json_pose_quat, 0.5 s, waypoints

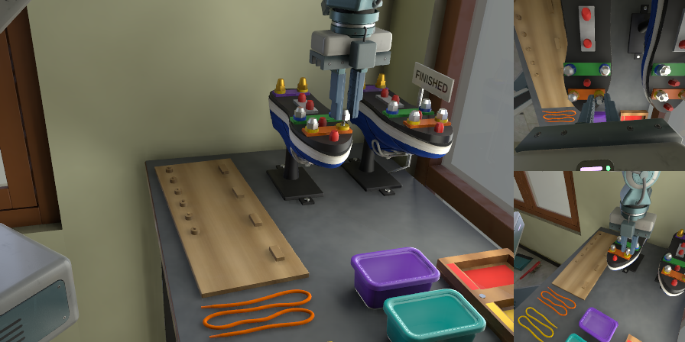R 609 -237 964, 1 -1 -100, 80 -60 2, 17. Base. Camera -107 -527 1229, 76 47 -44, 54 -84 3
{"arm": {"position": [0.609, -0.237, 0.964], "rotation": [0.007, 0.893, 0.450, 0.003], "gripper": 0.017}, "base": [0.000, 0.000, 0.000]}

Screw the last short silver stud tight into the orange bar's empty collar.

{"arm": {"position": [0.609, -0.237, 0.955], "rotation": [0.005, 0.896, 0.444, 0.000], "gripper": 0.000}, "base": [0.000, 0.000, 0.001]}
